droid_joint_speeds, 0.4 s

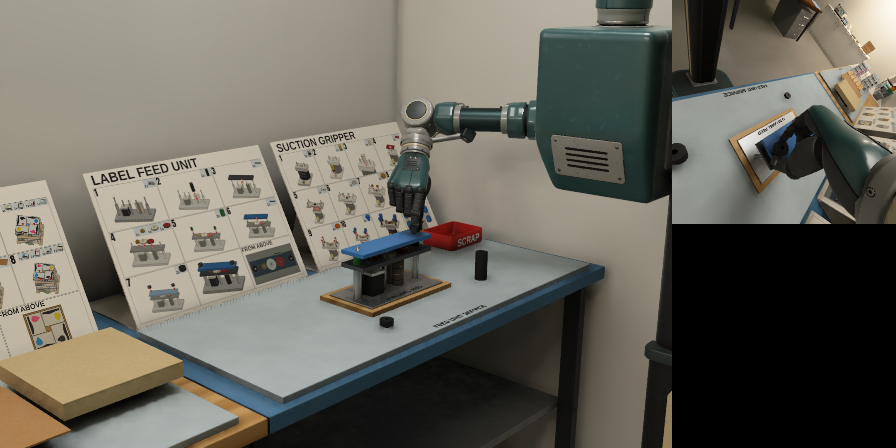R joints 62 40 -64 69 104 -91 -95, 543 -176 136, 1 0 -100, -48 87 -1, 15, tips 15 26 125, 15 66 125, 7 45 62, -10 42 56, -22 42 51. Torso joints 770. Base. Camera -529 1174 597, 67 -70 -26, -72 -69 0

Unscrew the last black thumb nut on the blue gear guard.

[-0.31, 0.54, 0.07, 0.89, -0.48, 1.27, 2.04, 0.79, -0.001, -0.004, 0.000, 0.000, 0.009, 0.000, -0.001, -0.002, 0.021, 0.001, -0.003, 0.015, 0.000, -0.004, 0.015, -0.001, 0.000, 0.000, 0.000]
